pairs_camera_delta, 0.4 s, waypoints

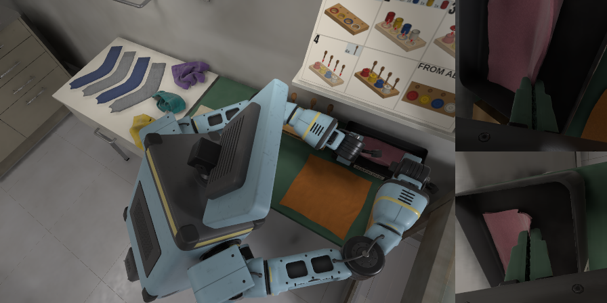R 626 67 993, 41 2 91, -38 91 15, 2. L 475 -9 1060, 42 1 91, -39 91 17, 2. Base. Camera 1813, -15 -50 -85

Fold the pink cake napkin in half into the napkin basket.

R: position x=-1 y=+7 z=+4 rotation rx=-1.7 ry=-0.8 rz=+1.0 grip=-2 | L: position x=-2 y=+7 z=+5 rotation rx=-1.5 ry=-0.5 rz=+0.6 grip=+2 | base forward=+0 left=+0 turn_left=+0.0
